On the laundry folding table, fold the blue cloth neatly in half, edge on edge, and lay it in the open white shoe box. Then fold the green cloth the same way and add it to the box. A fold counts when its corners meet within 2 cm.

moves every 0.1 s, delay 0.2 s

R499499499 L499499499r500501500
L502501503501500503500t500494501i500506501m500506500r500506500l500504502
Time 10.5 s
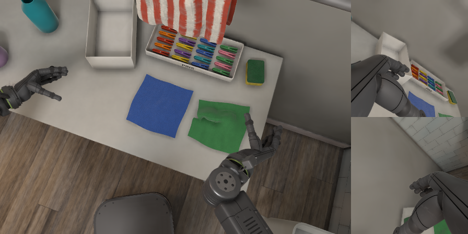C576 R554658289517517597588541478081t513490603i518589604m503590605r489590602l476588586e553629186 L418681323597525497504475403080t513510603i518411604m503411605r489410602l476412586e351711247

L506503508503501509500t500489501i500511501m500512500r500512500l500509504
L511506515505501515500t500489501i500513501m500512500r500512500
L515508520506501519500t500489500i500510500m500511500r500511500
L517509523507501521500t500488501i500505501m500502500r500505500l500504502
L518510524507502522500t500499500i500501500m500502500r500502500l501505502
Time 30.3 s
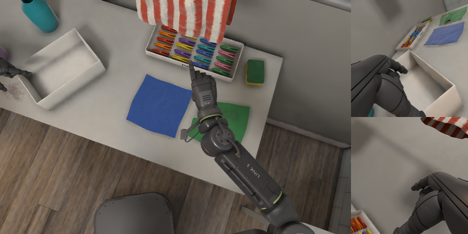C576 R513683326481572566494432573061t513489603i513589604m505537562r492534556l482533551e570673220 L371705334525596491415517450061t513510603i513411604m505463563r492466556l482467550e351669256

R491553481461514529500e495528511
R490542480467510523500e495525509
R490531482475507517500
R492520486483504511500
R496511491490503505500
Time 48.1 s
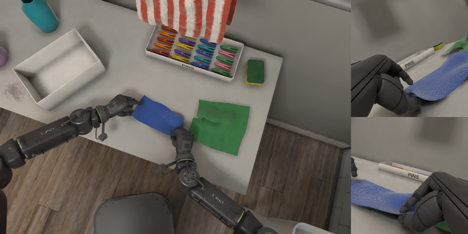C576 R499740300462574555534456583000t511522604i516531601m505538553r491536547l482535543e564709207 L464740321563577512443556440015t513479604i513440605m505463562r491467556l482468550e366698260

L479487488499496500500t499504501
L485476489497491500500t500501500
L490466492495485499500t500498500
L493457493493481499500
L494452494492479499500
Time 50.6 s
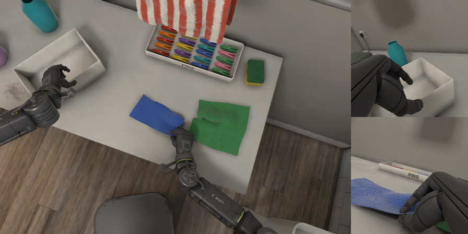C576 R499740300462574555534456583000t511522604i516531601m505538553r491536547l482535543e564709207 L414704339527588538553519417018t513482604i513440605m505463562r491467556l482468550e353663257

hold
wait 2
Li499499500
Lt500503501i500495501m500500504r500500501
Lt500512502i500485502m499496520r500501513l501502505
Lt500522500i503478500m498477537r499490534l501498524
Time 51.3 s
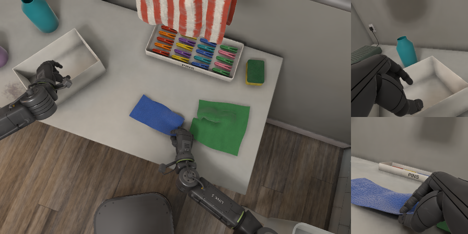C576 R499740300462574555534456583000t511522604i516531601m505538553r491536547l482535543e564709207 L409704342524589538560517422018t513482604i513440605m505463562r491467556l482468550e355663257

Lt500524498i504478498m498457538r497460545l497477540
Lt500518497i503485497m499451523r498447534l493452534
Li503492498m500470507r499453513l492451515
Lm500483500l497467498
Li501499500r500490498l500485494
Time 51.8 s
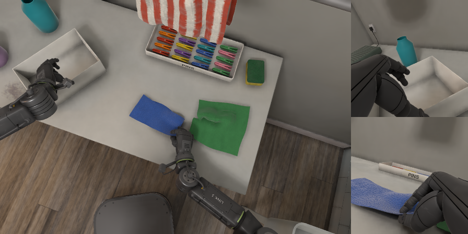C576 R499740300462574555534456583000t511522604i516531601m505538553r491536547l482535543e564709207 L409704342524589538560517422074t512507604i516414605m503427605r489436603l479449590e355663257

Ll501492496
Ll500494497
L499501499t500492501i500506501m500503500r500503500l500505502
L499509499t500486501i500512501m500509500r500509500l500509504
L499518499t500485501i500512501m500512500r500512500
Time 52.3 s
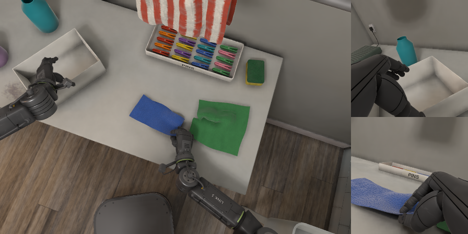C576 R499740300462574555534456583000t511522604i516531601m505538553r491536547l482535543e564709207 L409704342524589538560517422080t512511603i518411604m503410605r489410602l476414587e355663257

L500525499t500493500i500511500m500512500r500511500l501506503
L500525499t500495500i500505500m500505500r500504500
L500518498i500504500m500505500r500505500
L499510498t500495500i500501500m500501500
Lt500499500m500503500
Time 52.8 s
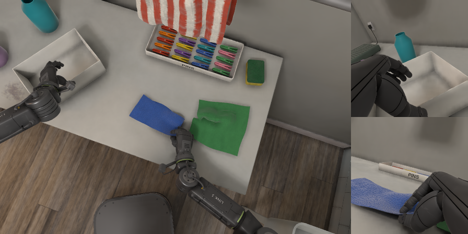C576 R499740300462574555534456583000t511522604i516531601m505538553r491536547l482535543e564709207 L409710342524589538560517422058t512496604i518426605m503424605r489424602l477424591e355666258

Lm500502500
hold
hold
L499504499
L499512499e501505501
L499519499e502508502
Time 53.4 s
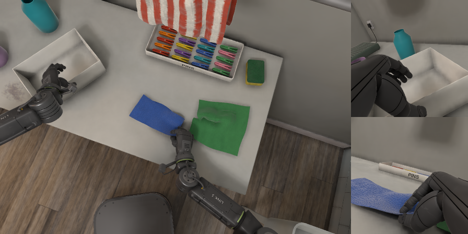C576 R499740300462574555534456583000t511522604i516531601m505538553r491536547l482535543e564709207 L409713342524589538560517422053t513493604i518427605m503427605r489427602l477426592e355668258

L500524499e502511502
L500524499e502513502
L500524499e504512503
L499519499
hold
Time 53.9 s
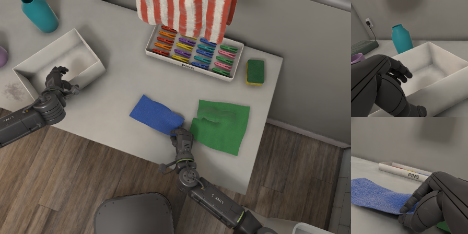C576 R499740300462574555534456583000t511522604i516531601m505538553r491536547l482535543e564709207 L409720342524589538560517422053t513493604i518427605m503427605r489427602l477426592e355671259

hold
hold
hold
Lt500496500i500503500m500503500r500503500l499501500
Lt500495500i500505500m500505500r500505500l499503500
Lt500495500m500505500l500502500
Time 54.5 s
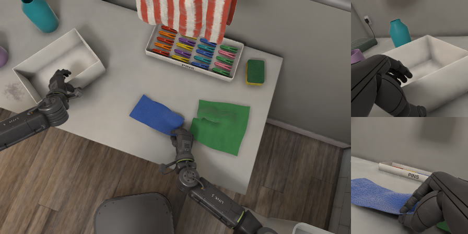C576 R499740300462574555534456583000t511522604i516531601m505538553r491536547l482535543e564709207 L409725342524589538560517422053t513493604i518427605m503427605r489427602l477426592e356673259

Lt500495500i500505500m500505500r500505500l500500499
Lt500496500i500505500m500505500r500505500l500498498
Lt500496500i500505500m500505500r500505500l499498498
Lt500496500i500505500m500505500r500505500l499493498
Lt500496500i500505500m500505500r500505500
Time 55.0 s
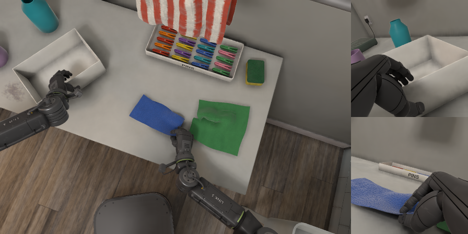C576 R499740300462574555534456583000t511522604i516531601m505538553r491536547l482535543e564709207 L409725342524589538560517422039t513486604i518435605m503435605r489434602l478432593e356673259

Lt500496500i500505500m500505500r500505500
Lt500496500i500505500m500505500r500505500
Li500506500m500505500r500505500l500499500
Lt500496500i500506500m500505500r500505500
Li500506500m500505500r500506500
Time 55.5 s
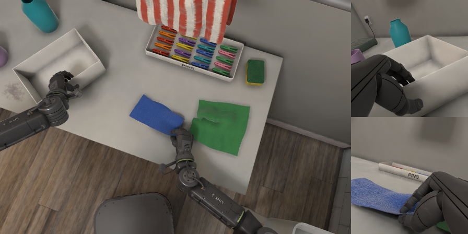C576 R499740300462574555534456583000t511522604i516531601m505538553r491536547l482535543e564709207 L409725342524589538560517422026t513481604i518442605m503442605r489442602l477425591e356673259

Lt500497500i500506500m500505500r500506500
Lt500496500i500506500m500505500r500506500
Li500506500m500505500r500506500
Lt500496500i500506500m500505500r500506500
Lt500497500i500506500m500506500r500506500
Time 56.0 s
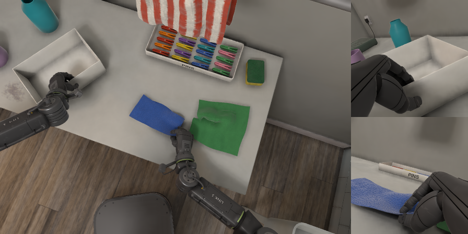C576 R499740300462574555534456583000t511522604i516531601m505538553r491536547l482535543e564709207 L409725342524589538560517422013t513476604i518451606m503450606r489450602l477424592e356673259

Lt500496500m500506499r500505500
Lt500496500i500502499
Lt500496500m500503500
Lt499496500
Lt500497499i500503499m500500499r500503500
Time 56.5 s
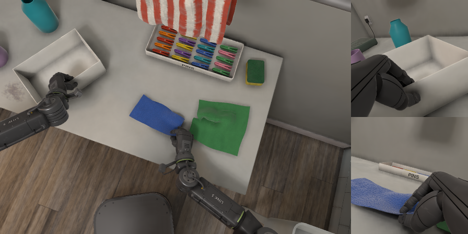C576 R499740300462574555534456583000t511522604i516531601m505538553r491536547l482535543e564709207 L409725342524589538560517422001t513471604i518457606m503457605r490457603l477424592e356673259

Lt501490496i499508497m500502498r500504500
Lt502483493i499512496m500505497l500501500
Lt502481492i499512495r501504498
Lr501505498
Lt502481492m501505498l500501500
Li496511495m501504498r501503498
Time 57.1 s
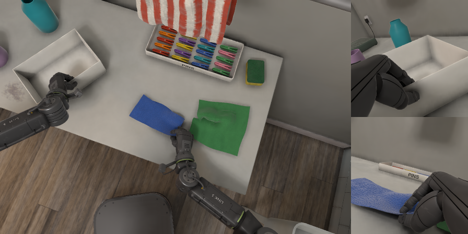C576 R499740300462574555534456583000t511522604i516531601m505538553r491536547l482535543e564709207 L409725342524589538560517422000t513469604i519458605m503459604r489460603l477426592e356673259

Lr501503498
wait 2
L499496495500501500500i494512495r500502499l500501500
L498494491500503500500
L496494482501508500500
L495496473501513500500i499511495r501504498l500501500
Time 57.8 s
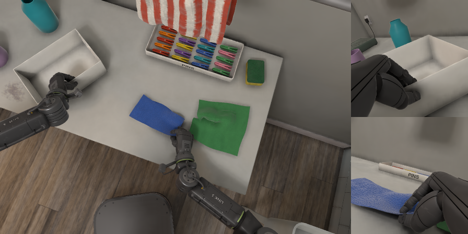C576 R499740300462574555534456583000t511522604i516531601m505538553r491536547l482535543e564709207 L409725342524589538560517422000t514470604i521459605m504460604r490461602l477427592e356673259

L493497466500516500500
L493498462500518500500e466496475
L492499460500519500500i495513494l500501500e465496472
L492499461500520500500e467496471
L492500465500518500500e472496473
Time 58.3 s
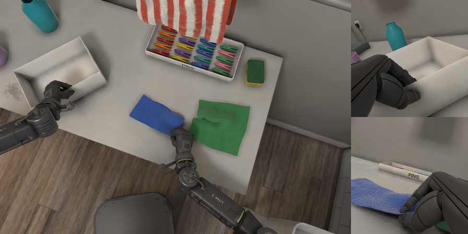C576 R499740300462574555534456583000t511522604i516531601m505538553r491536547l482535543e564709207 L407723332530589534547517413000t515470604i522459605m504460604r489461602l477429592e345672253

L494499471500515499500e479498478
L496499481
hold
L499500495499502500500
hold
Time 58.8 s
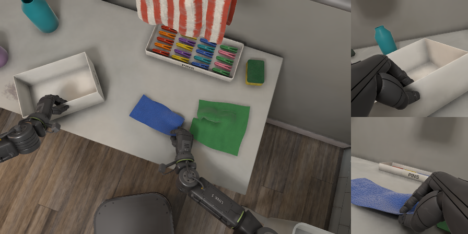C576 R499740300462574555534456583000t511522604i516531601m505538553r491536547l482535543e564709207 L405723319537589527526518405000t514469604i517458605m504459604r490461602l477430592e334671243

hold
hold
L500499499500504500500
L500499499500507500500
L500501500500508500500
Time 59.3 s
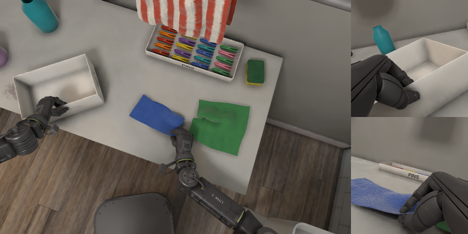C576 R499740300462574555534456583000t511522604i516531601m505538553r491536547l482535543e564709207 L405723318537589525525517405000t514469604i517458605m504459604r490462602l477430592e334671242

L500503499500507500500
L499503499
L499502499t500481492m500502499r500501500l500501500
hold
L500500499
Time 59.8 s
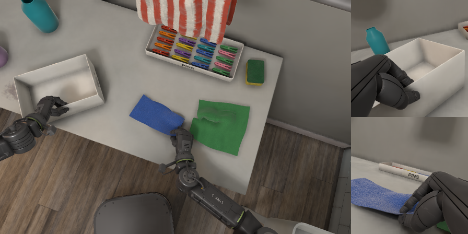C576 R499740300462574555534456583000t511522604i516531601m505538553r491536547l482535543e564709207 L405724318539589522516517403000t514469604i517458605m504460604r490463601l477430592e333671241

hold
hold
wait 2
L500500499
hold
hold
